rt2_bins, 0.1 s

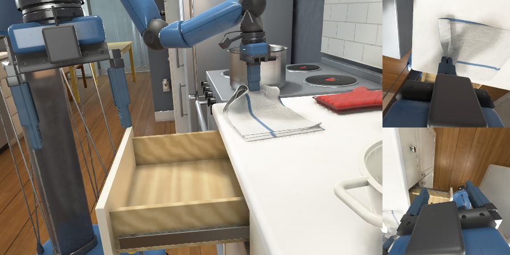R 697 -282 1081, 12 -1 -99, -43 -90 -4, 94. L 560 331 983, 4 -2 -100, 80 -60 4, 2. Camera 1048 -461 1206, -64 68 -35, 74 67 -7

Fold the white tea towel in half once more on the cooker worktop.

0 128 128 128 128 128 128 0 135 123 133 131 126 128 254
